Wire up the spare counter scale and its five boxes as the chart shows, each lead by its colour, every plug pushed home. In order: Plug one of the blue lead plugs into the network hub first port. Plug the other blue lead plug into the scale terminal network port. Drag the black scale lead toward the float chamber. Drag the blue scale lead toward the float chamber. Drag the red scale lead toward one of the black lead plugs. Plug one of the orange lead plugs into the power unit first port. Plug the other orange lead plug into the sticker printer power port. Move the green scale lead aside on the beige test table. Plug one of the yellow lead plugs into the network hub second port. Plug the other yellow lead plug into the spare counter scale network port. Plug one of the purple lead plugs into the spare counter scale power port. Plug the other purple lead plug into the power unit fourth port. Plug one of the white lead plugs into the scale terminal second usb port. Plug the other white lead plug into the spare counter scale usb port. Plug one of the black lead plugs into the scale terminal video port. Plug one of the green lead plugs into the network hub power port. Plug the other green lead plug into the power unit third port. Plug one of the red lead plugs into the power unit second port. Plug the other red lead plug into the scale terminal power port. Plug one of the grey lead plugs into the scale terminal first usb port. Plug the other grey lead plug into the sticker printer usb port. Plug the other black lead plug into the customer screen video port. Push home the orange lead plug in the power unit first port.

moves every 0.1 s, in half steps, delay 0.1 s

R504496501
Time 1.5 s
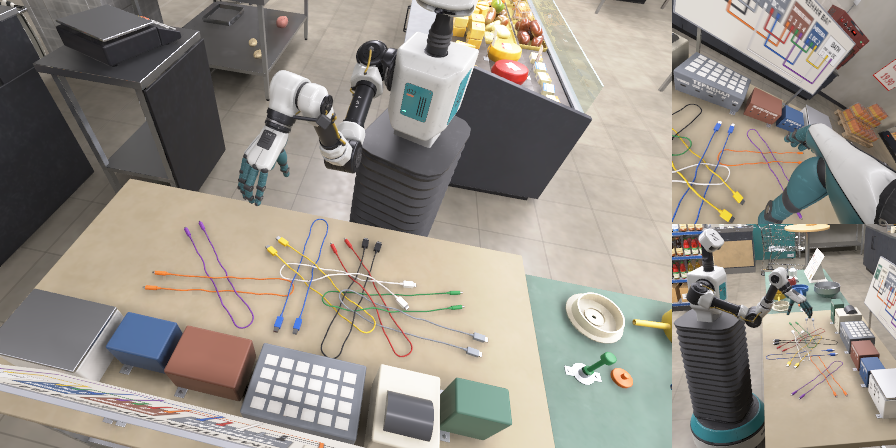C549 R473652411500600500447500415096t515488623i521606624m504606625r487607622l472604602e519667463

R504490501
R504474503e499478504
R504462503e501464506
R504460503e501462508
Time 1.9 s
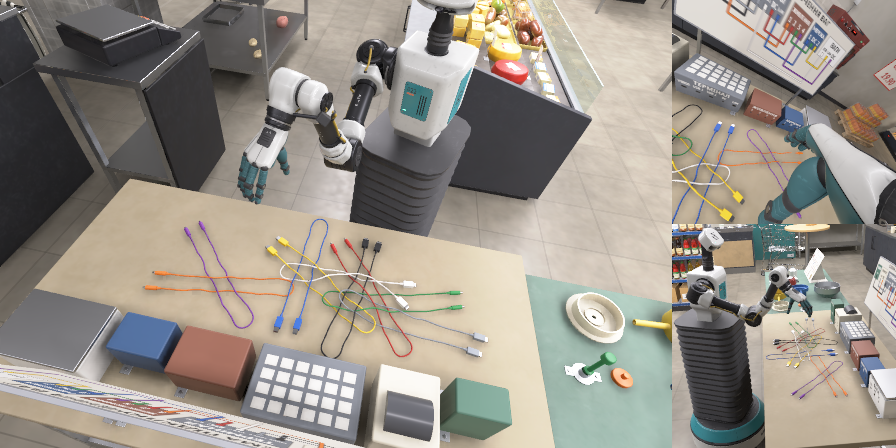C549 R473649411500600500447500415096t515488623i521606624m504606625r487607622l472604602e519665463

R504482501e501480506
R500496498
R500502498
hold
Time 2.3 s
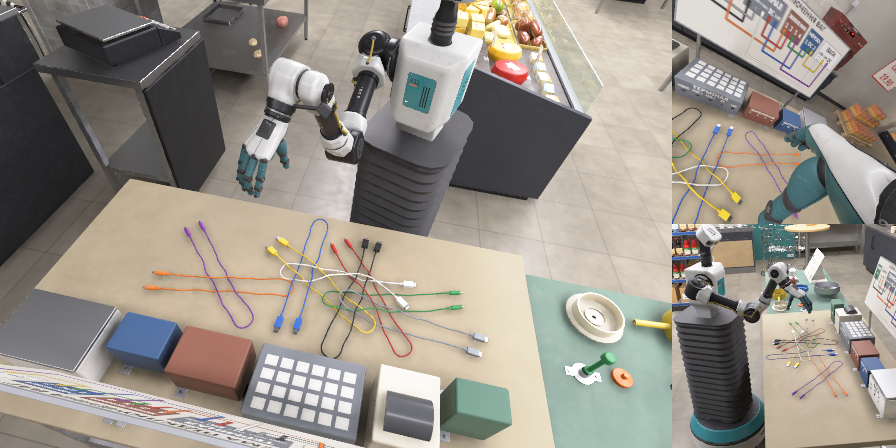C549 R473646411500600500447500415096t515488623i521606624m504606625r487607622l472604602e519660464

hold
hold
Rm500499500
Ri498500500m500485500r500492501l500499501
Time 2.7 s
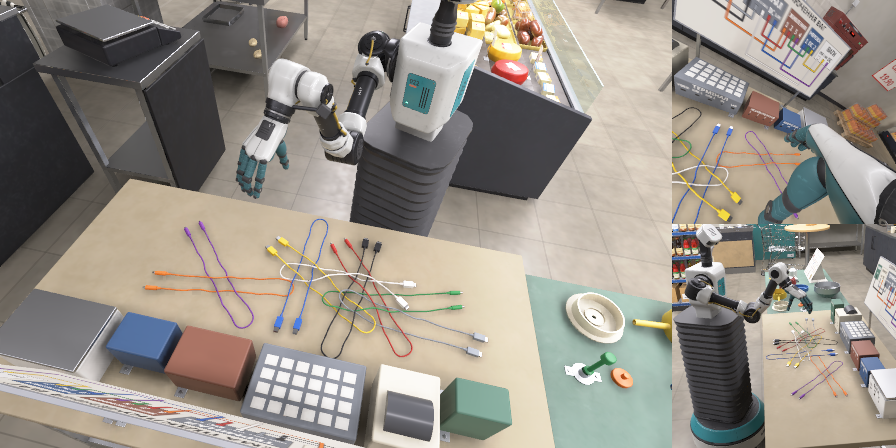C549 R473646411500600500447500415096t515488623i521606624m504606625r487607622l472604602e519660464

Ri496500500m500453485r500462496l502480507
Ri495500500m501445465r502437471l505448498
Rm502459453r502447450l507438471
Ri498500500m502483465r502475452l505459452
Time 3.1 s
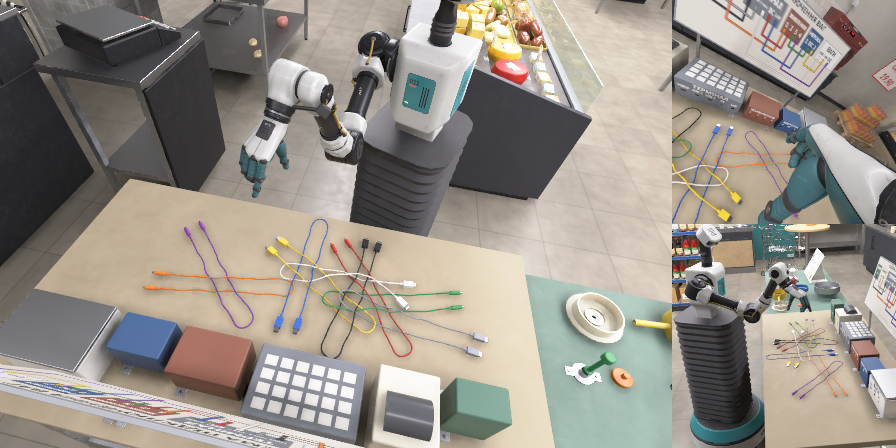C549 R473646411500600500447500415076t515488623i517605624m505553600r488552605l475565607e519660464

Rr501496473l502487464
Rm501499495l500500483
hold
Rm500500499r500500499l500501497 B500499502
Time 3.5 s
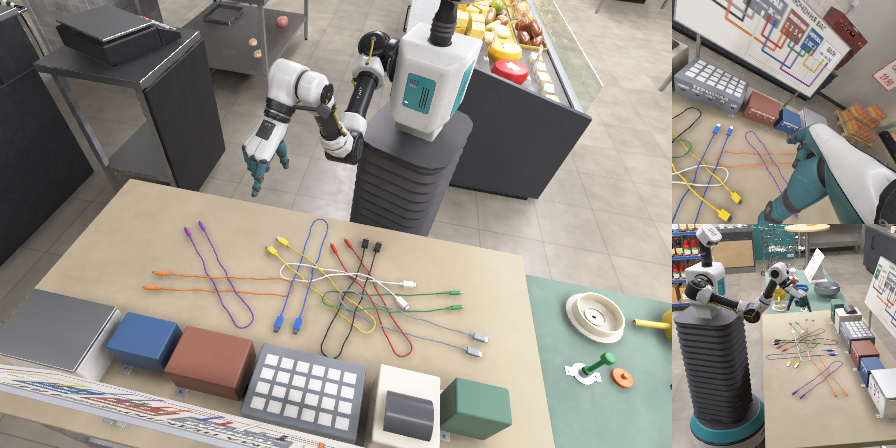C549 R473646411500600500447500415072t515488623i515605624m506544575r490540567l478538561e519660464

Rl501501499 B500495510
Rl501501499 B500490520
B499485531
B499480541
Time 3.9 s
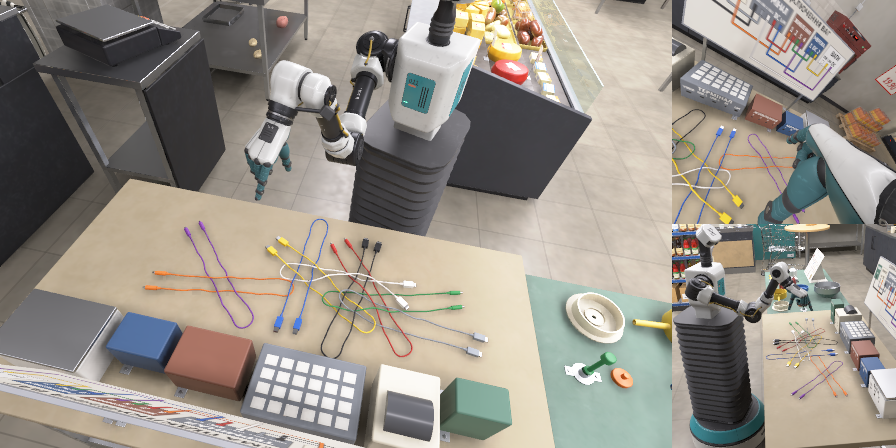C549 R476646407500600500452500412072t515488623i515606624m506544574r490540566l479539560e519660463

B500475552
B501471560
B500468567
B500466572
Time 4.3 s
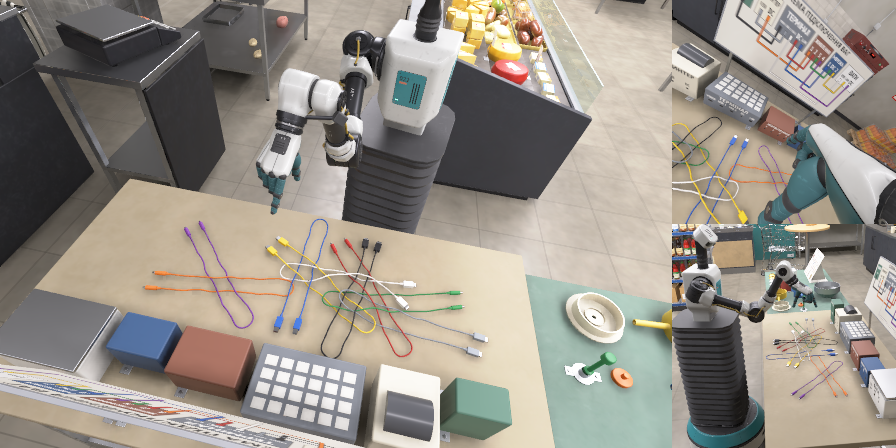C549 R486646397500600500467500405072t515488623i515606624m506544574r490540566l479539560e519660459

B501463578
B501461581
B501460582
B501460583
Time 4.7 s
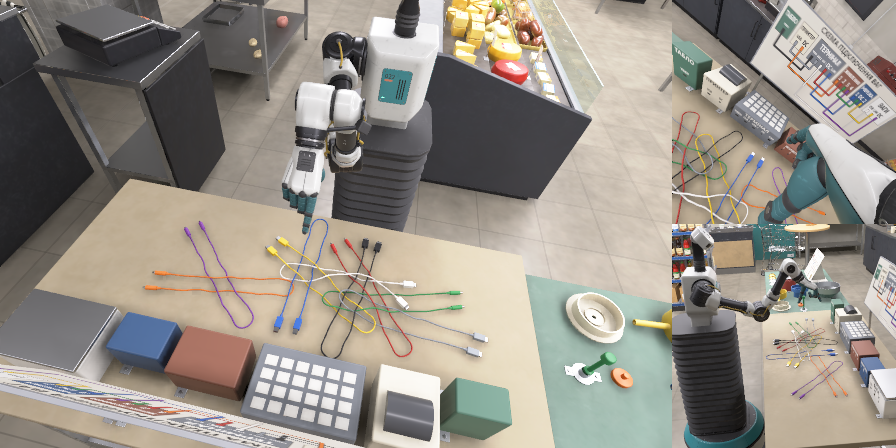C549 R502646385500600500490500400072t515488623i515606624m506544574r490540566l479539560e520660453

B501462580
B501463577
B501465572
B500468566
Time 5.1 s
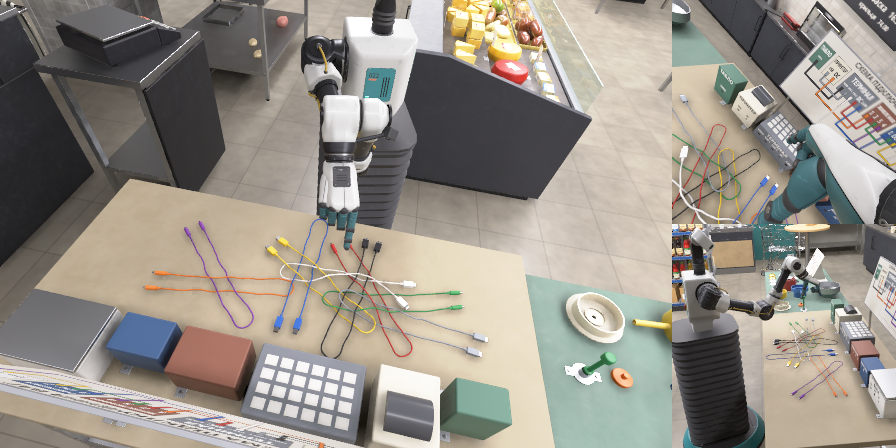C549 R520646377500600500513500401072t515488623i515606624m506544574r490540566l479539560e522660447

B500472559
B500476551
B500480542
B500485532
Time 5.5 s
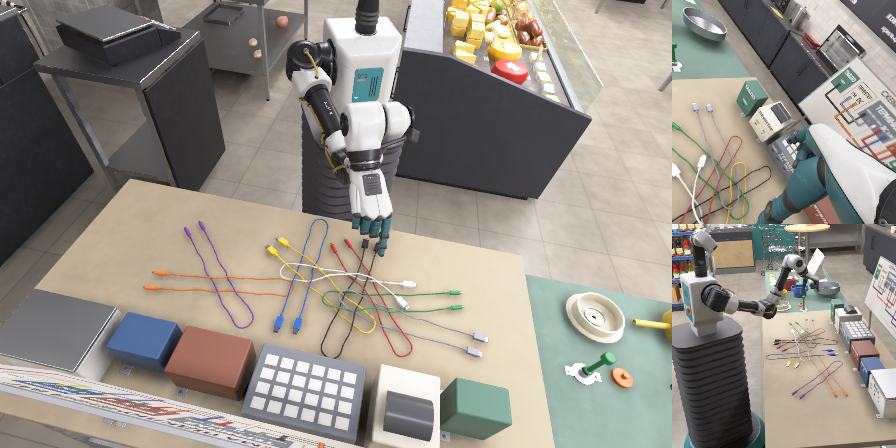C549 R532646374500600500527500404072t515488623i515606624m506544574r490540566l479539560e524660445

B500490521
B499495510
hold
hold
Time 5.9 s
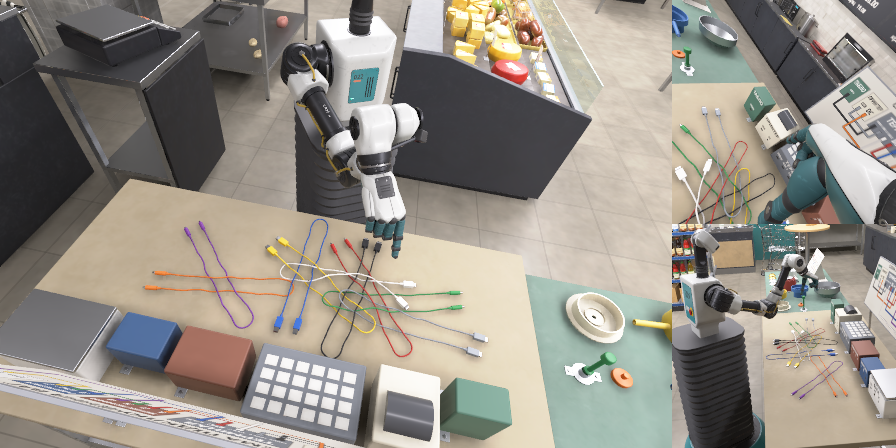C549 R537646374500600500532500405072t515488623i515606624m506544574r490540566l479539560e525660443

hold
hold
hold
R498500502
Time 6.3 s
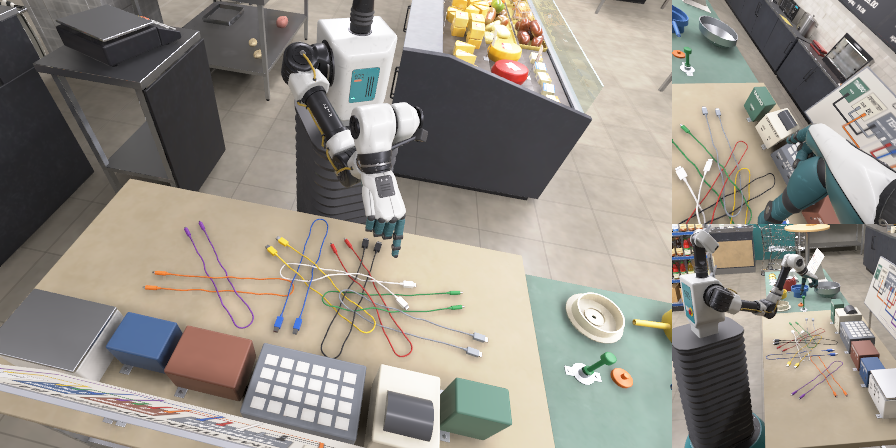C549 R537646374500600500532500405072t515488623i515606624m506544574r490540566l479539560e525660443

R492508497498496502500
R482522485493492503500
R467538475491488507500
R452552469489484509500
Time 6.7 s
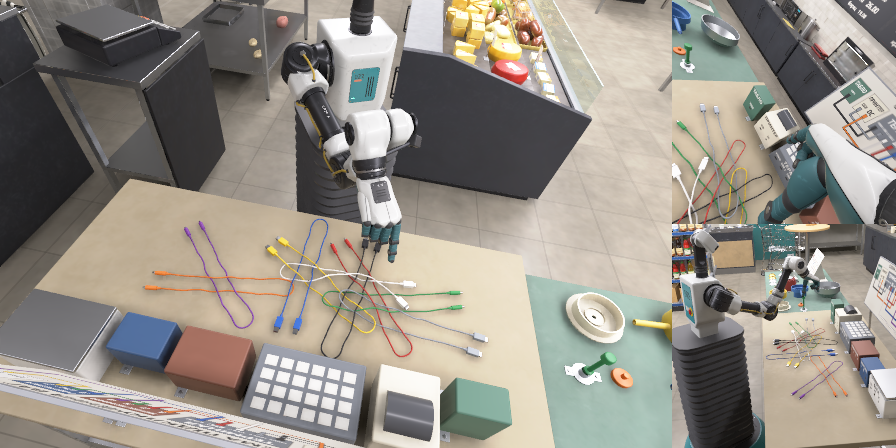C549 R534650372498600498535498406072t515488623i515606624m506544574r490540566l479539560e523662443

R440564465484478512500
R428574464480476513500
R420580466477472517500
R413580472477470519500
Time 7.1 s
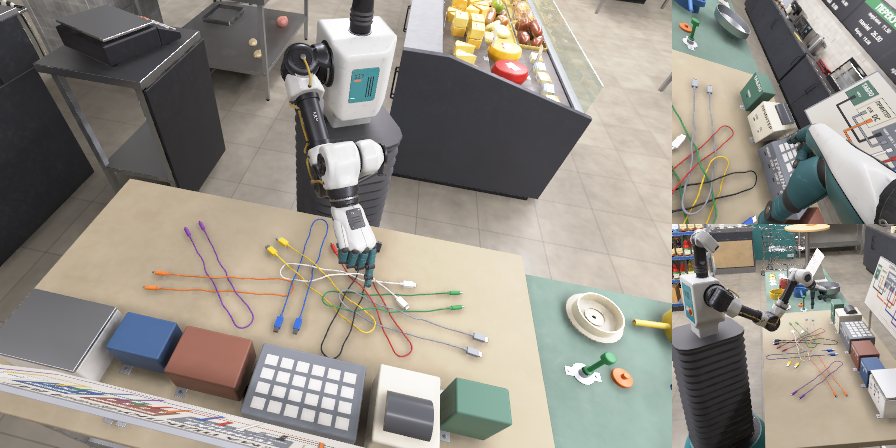C549 R518666362489598483552491415072t515488623i515606624m506544574r490540566l479539560e505676445

R410578477475466523500
R411574485474464525500
R414566496474464525500
R421560505474464525500
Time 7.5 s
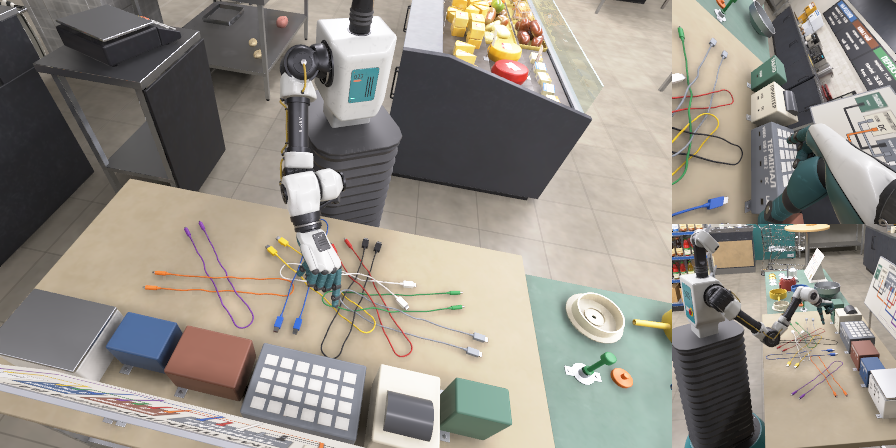C549 R501681358481592465571489431072t515488623i515606624m506544574r490540566l479539560e487685450

R430550510475464523500
R439540516477464523500
R451530519481466522500
R461524521483470518500
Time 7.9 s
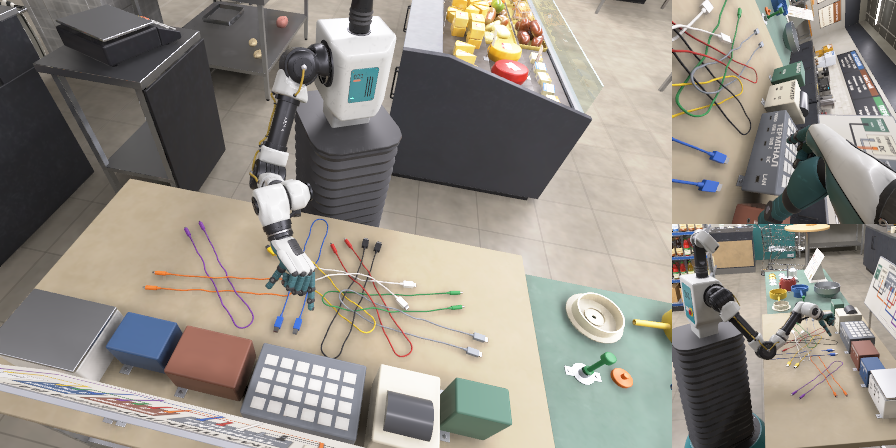C549 R486690359477580445588493453072t515488623i515606624m506544574r490540566l479539560e463690461

R471518520486474514500
R479512519488478512500
R488508516491484509500
R492504511495488505500
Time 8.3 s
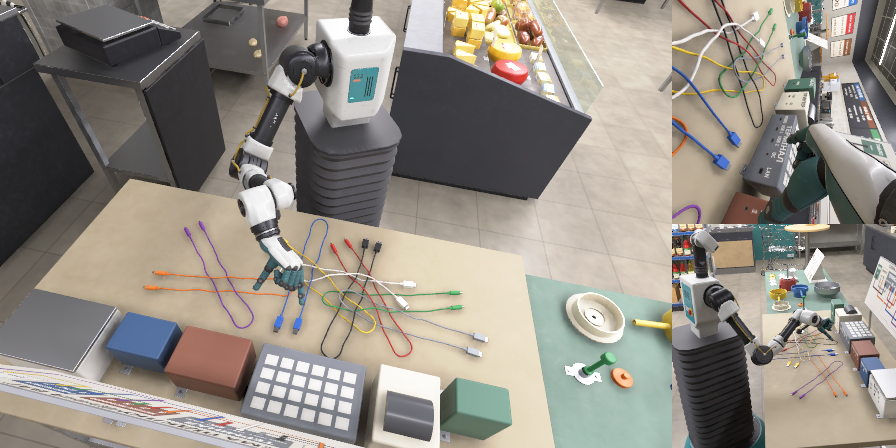C549 R481694363480572434595499470072t515488623i515606624m506544574r490540566l479539560e447688469

R497500506498494502500
R499498504
hold
hold
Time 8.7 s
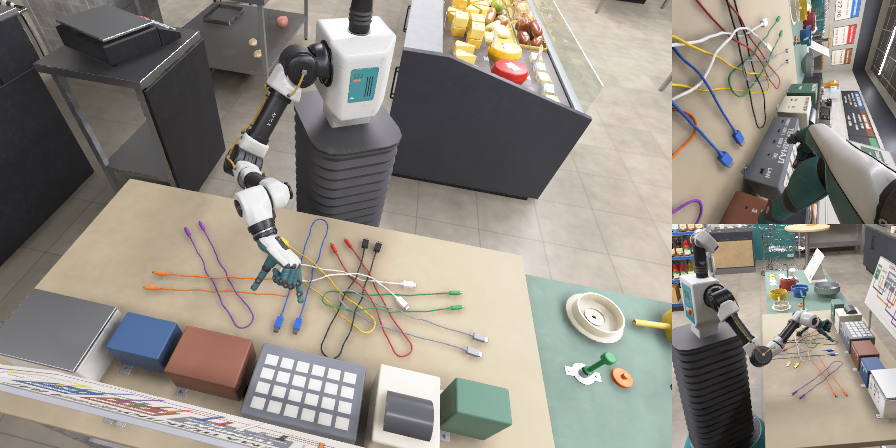C549 R480695364482571432597500474072t515488623i515606624m506544574r490540566l479539560e443687472

hold
hold
hold
R504494503
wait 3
R502514502t500509502i500492502
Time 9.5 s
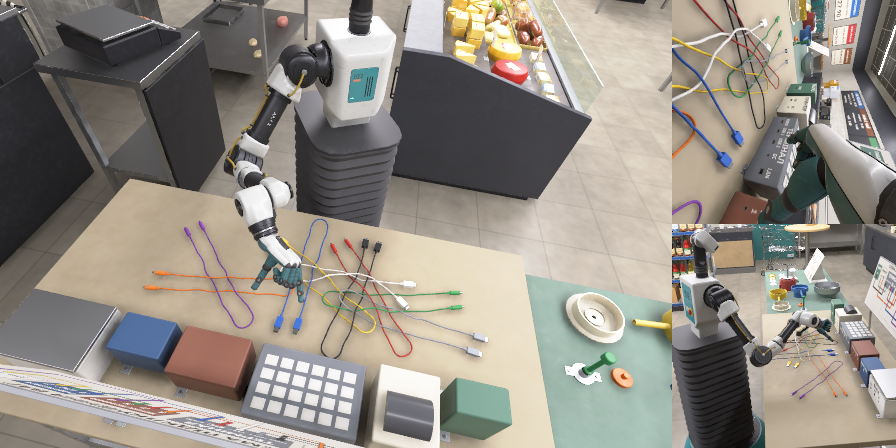C549 R480695364482571432596500474072t515488623i515606624m506544574r490540566l479539560e443687471

R502536502500500502500t500512501i500489501
R502556502t500512501i500487501
R502560502t500511500i500489500
R502558502t500511500i500488500
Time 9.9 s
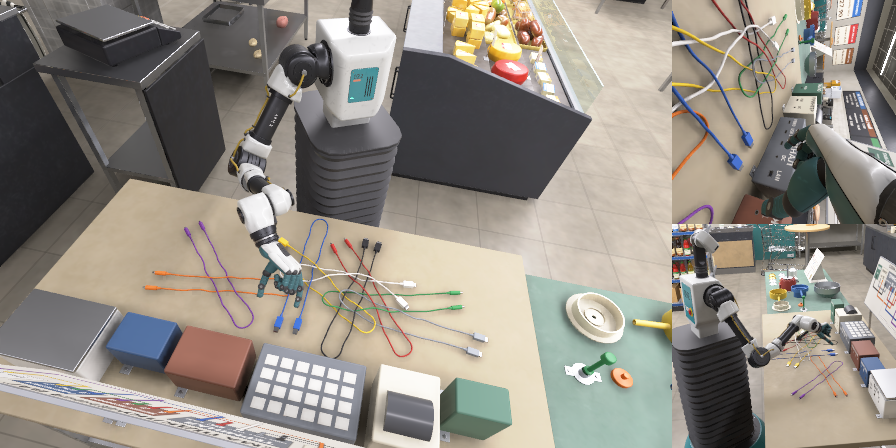C549 R480703364481571432596500474053t515500625i515592625m506544574r490540566l479539560e445689473

R502544502t500511500i500488500
R500524502t500511500i500488500
Rt500510500i500488500
R502496502t500509500i500490500
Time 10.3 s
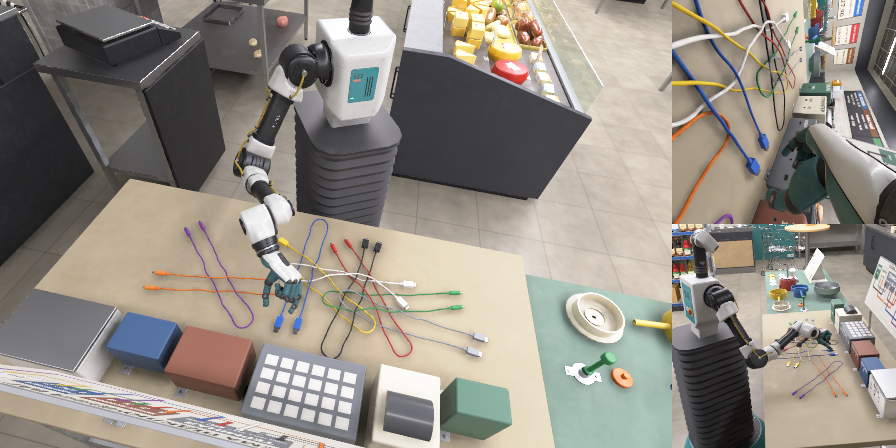C549 R480712364481571432596500474032t515514625i515577626m506544574r490540566l479539560e448692476

Rt500509500i500495500
Rt500502499i500495499
Rt501514497i502483496m500500498r500500498l500500498
Rt500505499i500494499m500500499r500500499l500500499
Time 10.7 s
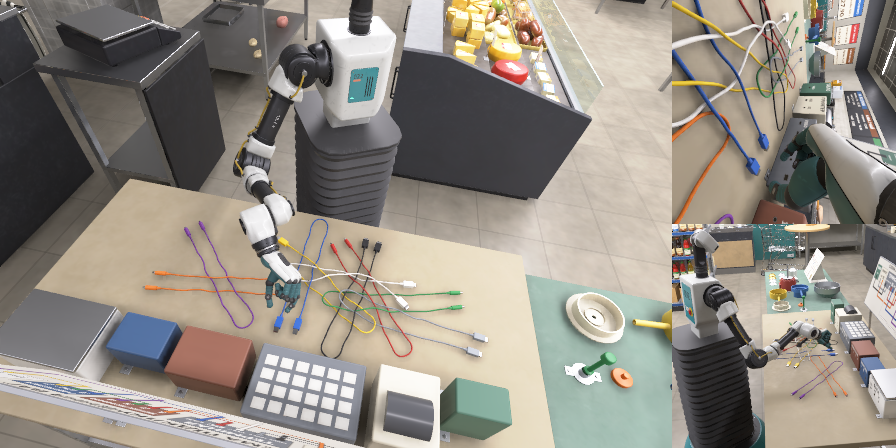C549 R480712364481571432596500474019t515522624i516568625m506544574r490540566l479539560e448692476

R500508500498498500500t501516496i501487496m500500498r500500498l500500498
R499524494498492500500t499496501i498510502m500500501r500500501l500500501
R497542492500490500500t499494502
R497548490500492500500m500500502
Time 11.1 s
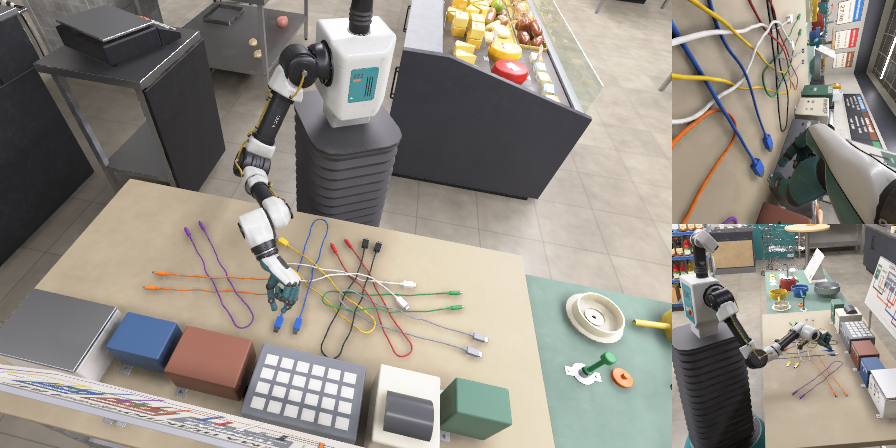C549 R480717362484570431598500478011t515529623i515565625m506544573r490540566l479539559e449692476

R499548494t500496501
R500536498
R502520500
R502506502
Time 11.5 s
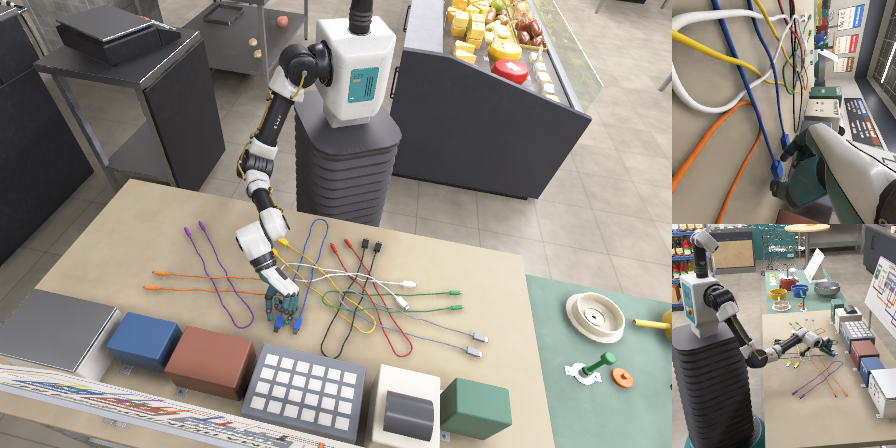C549 R479725361485571431598500479016t515525624i515569625m506544574r490540566l479539560e451694476

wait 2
Rt501502500i500499500
Rt501506500i500496500
hold
Rt501506500i501495500
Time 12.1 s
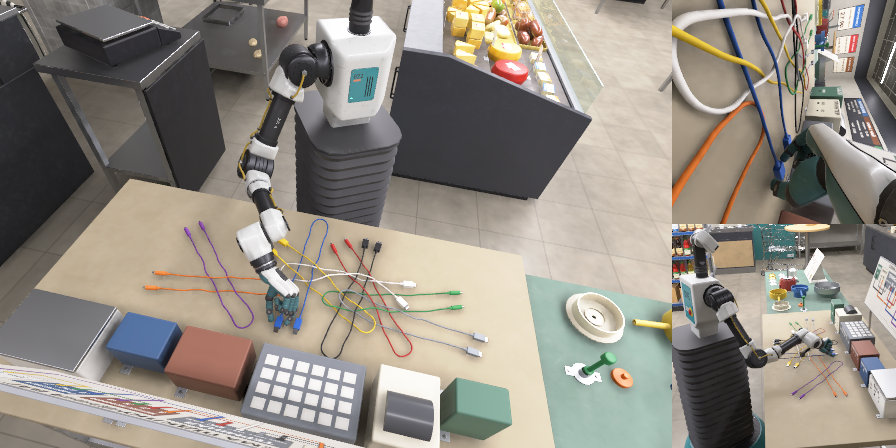C549 R479725361485570431598500479013t514528624i515567625m506544574r490540566l479539560e451694476

Rt501505500i501495500
Rt501505500i501495500
Rt501505500i501494500
Rt500505500i500494500
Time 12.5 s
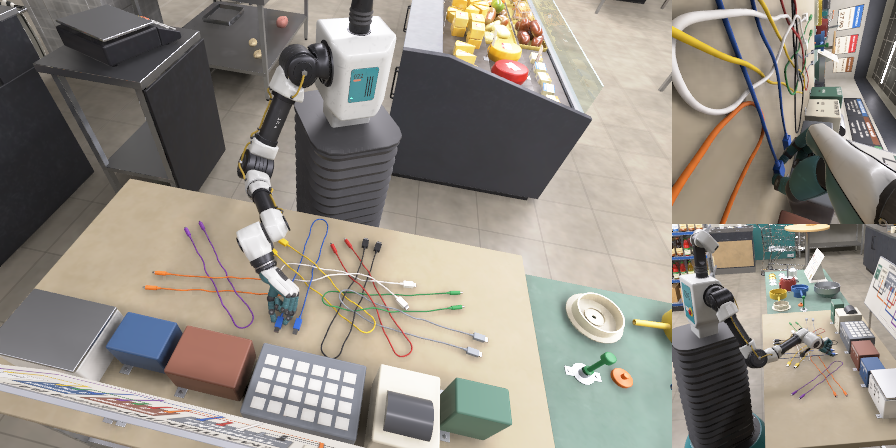C549 R479725361485570430598500479005t515533625i515564626m506544574r490540566l479539560e451694476

Rt501503499i501495499
Rt501509496i502489496m500500498r500500498l500500498
Rt502515494i503483493m500500497r500500497
R500494502t502517494i503482493m500500497l501500497
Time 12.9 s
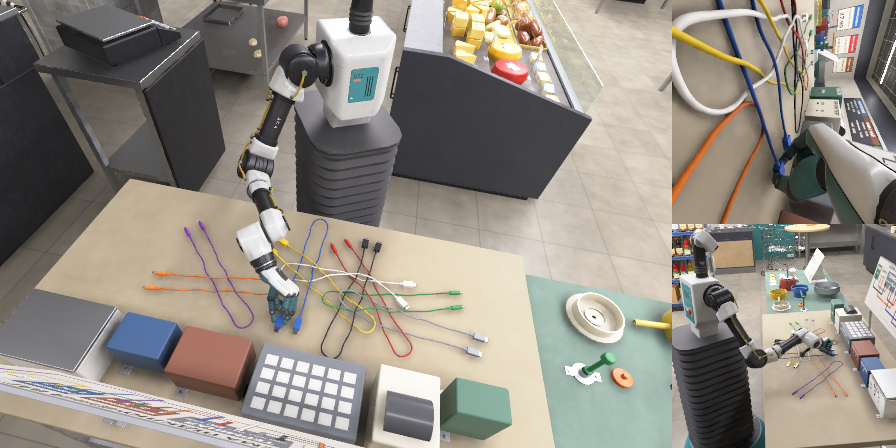C549 R479725361485570430598500479003t515535624i515561625m507544573r490540564l478539558e451694476

R500482502i503483494m500500497r500500497
R502468500t501514495i502486495m500500497r500500497l501501498
R502456500t501509498i501492498m500500497l501501498
R502452502t501507498i501493498m500500497r500500497l500500498
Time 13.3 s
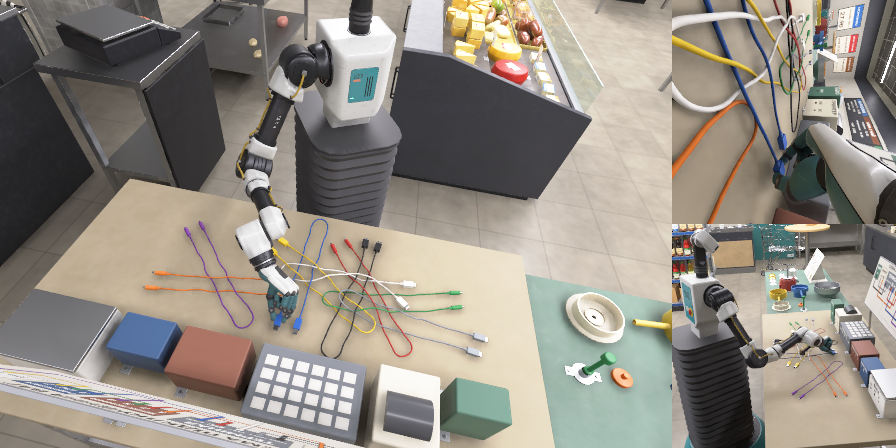C549 R479721361485571431598500479003t515534624i515561625m507544570r490540561l479540556e450693476

R502454502m500500497l500500498
R502466502m500500497r500501497l500500498
R502482500m500500497l500501498
hold
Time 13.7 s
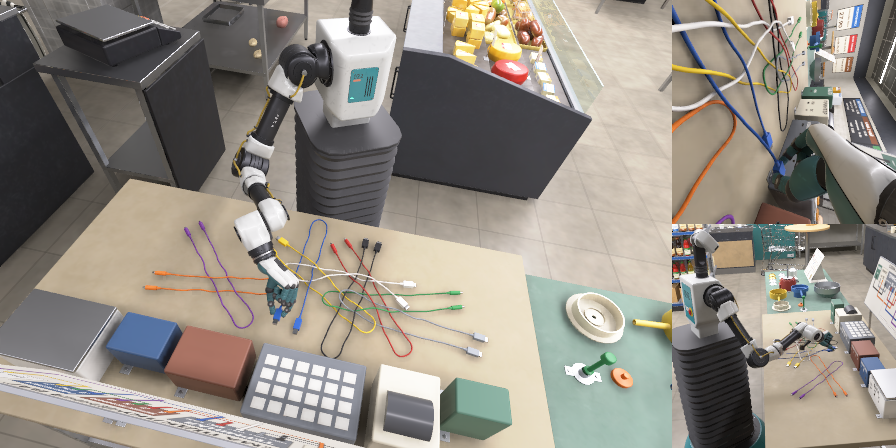C549 R479714361485571431598500479004t515534624i515561625m507544565r490541558l479540553e447691474

hold
Rm500501499r499502499l500501499
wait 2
R497484504t501512496i502488496
R489462505t501514496i502487496
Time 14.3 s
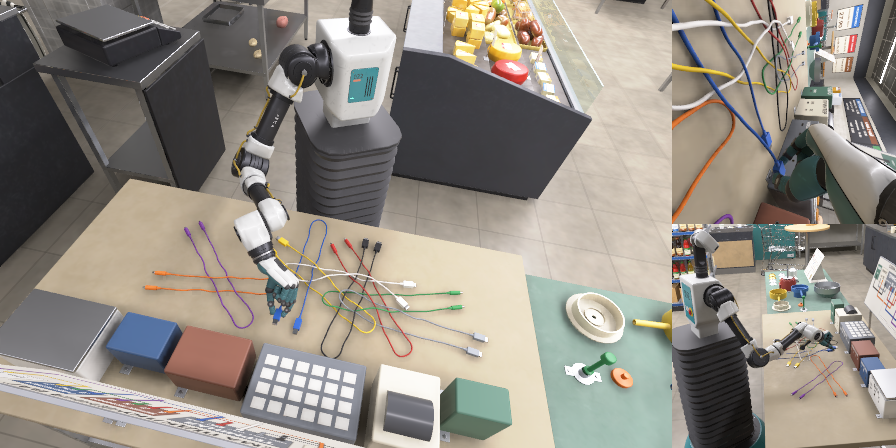C549 R479714361485571431598500479004t515534624i515561625m507545564r490543557l478542551e448691474

R469448506m500500499
R444444510r500501499
R421452513t502514495i503485495
R405464513
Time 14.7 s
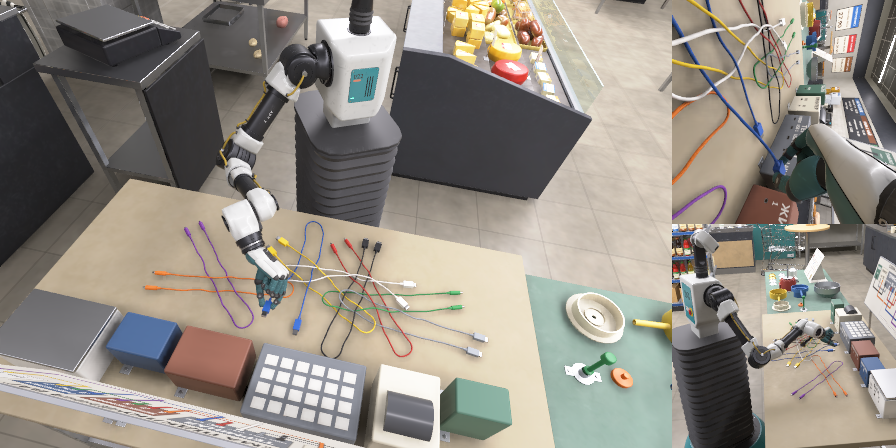C549 R468703363485570431598500479004t515535624i516562625m507545563r490543556l478542551e431679475

R399478512
R398488510t501512496i501486495
R402498508
R402504504
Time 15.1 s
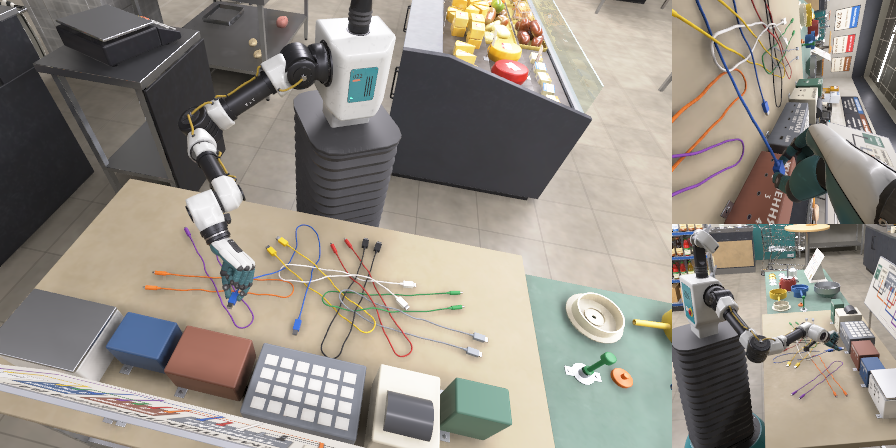C549 R450701365485571431598500479004t515535624i515561625m507545563r490543556l478542551e415660478

R403512500t501514495i502485495
R404522494t502517494i503482494
R413532490t502520492i504480492
R432540484t502519493l500500499
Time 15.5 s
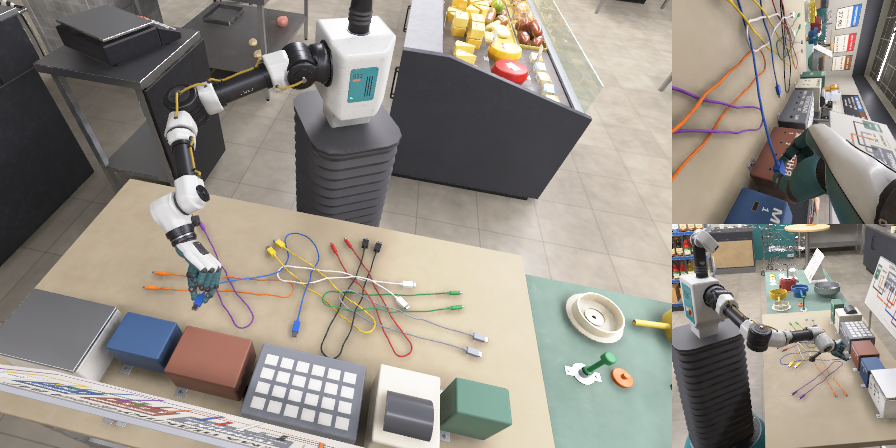C549 R429705364485570430598500479003t515535624i515561625m507545563r490543556l478542551e409643477

R452542481t501512496i502487495
R476538482
R492526487
hold
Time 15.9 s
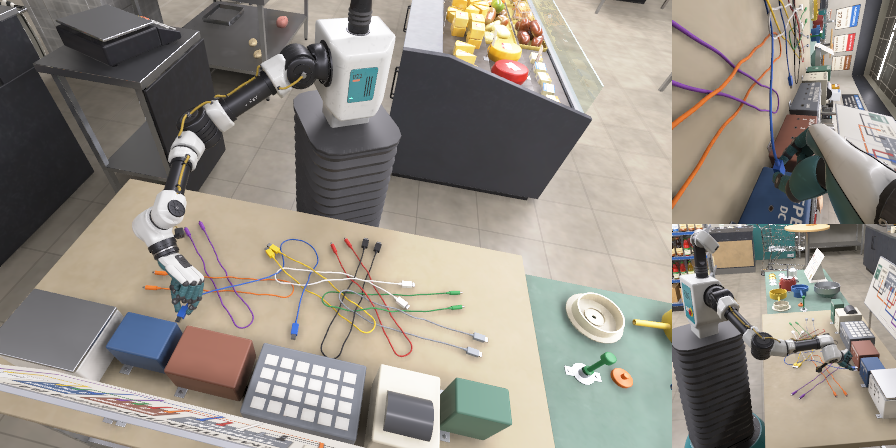C549 R420714360486571431598500480003t515535624i516562625m507545563r490543556l478542550e417659472

hold
hold
hold
R502496502
R500498498
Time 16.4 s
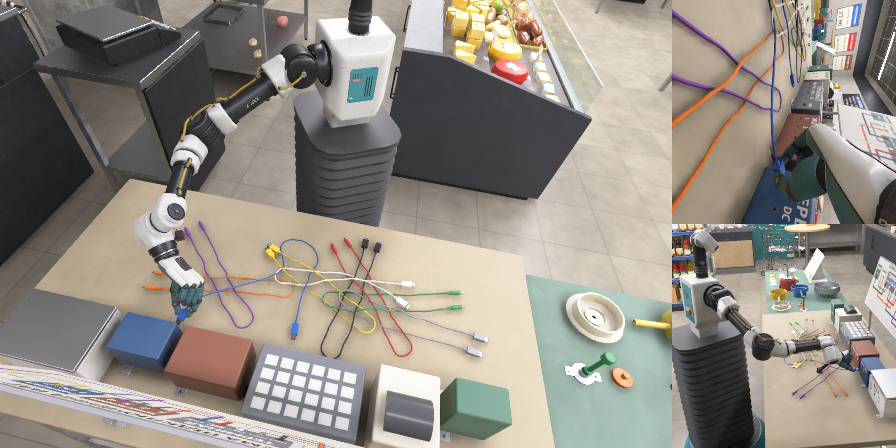C549 R420715360485571431598500479003t515535624i516562625m507545563r490543556l478542550e418660472

R499498492500498500500
R500500488
R502498488
R501496490
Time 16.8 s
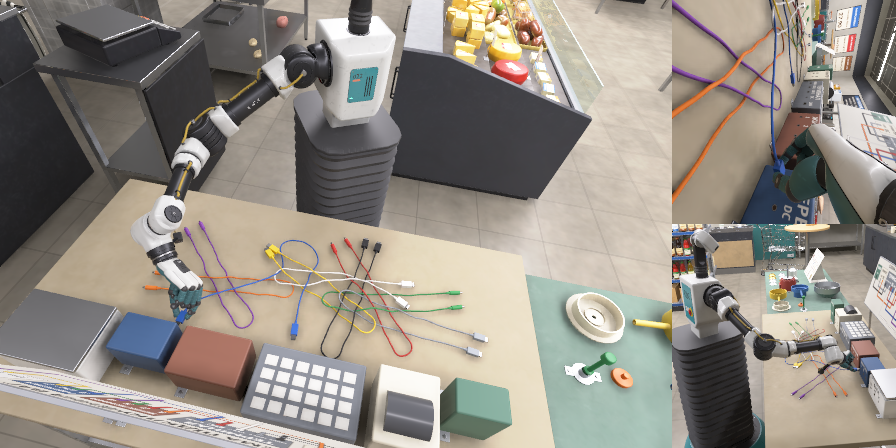C549 R419715358486571431598500480003t515535624i516562625m507545563r490543556l478542550e420662470

R501494492
R499496494
R499496494
R499496496t501513496i502485495
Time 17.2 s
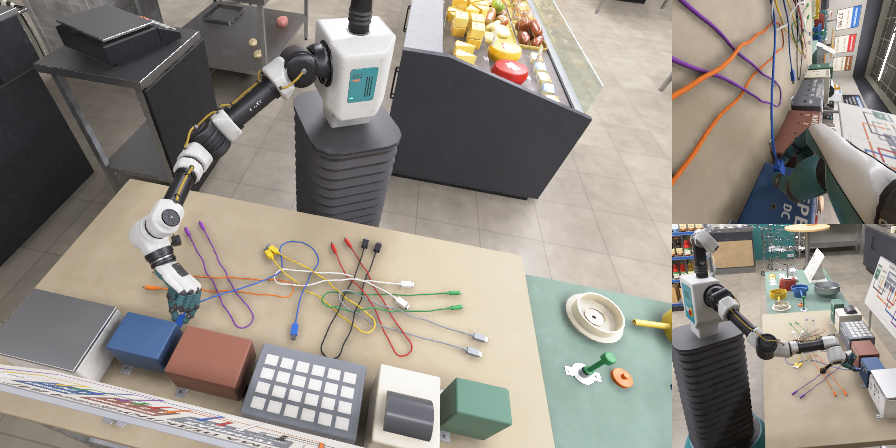C549 R419715355486571431598500480003t516535624i516562625m507545563r490543556l478542550e423663466

Rt501516495i503482494
Rt501519493i503479492
Rt501522492i504476491
Rt501525490i504474489
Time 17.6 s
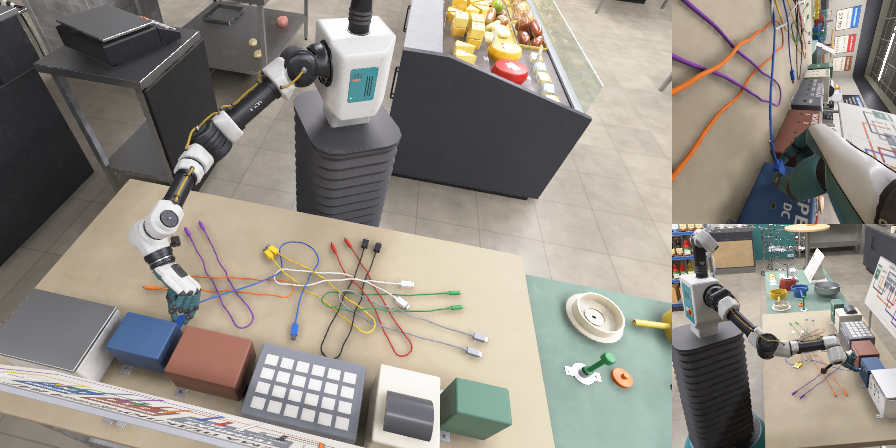C549 R419715355486571431598500480003t516535624i515562625m507545563r490543556l478542550e424663466

Rt502527488i504471487
hold
R500496500t502534483i503466482
R497496495t503535482i506464481
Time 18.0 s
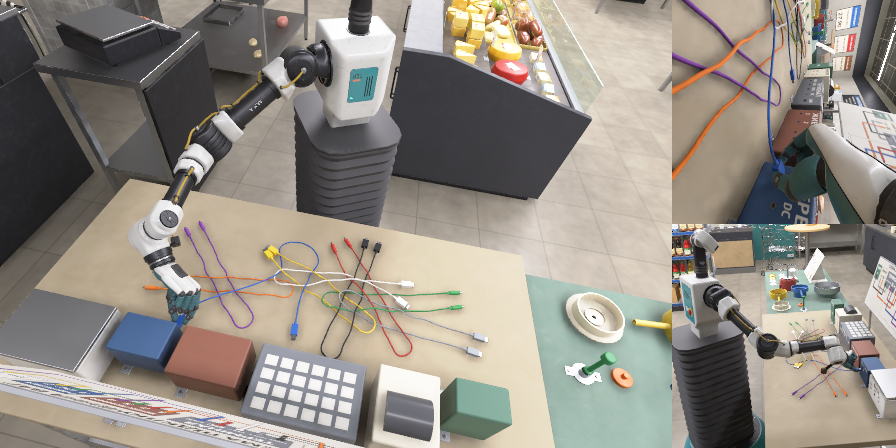C549 R419715355486571431598500480003t517536624i517561625m507545563r490543556l478542550e424663466

R493498491i507464480
R492496487
R490496484
R488496482
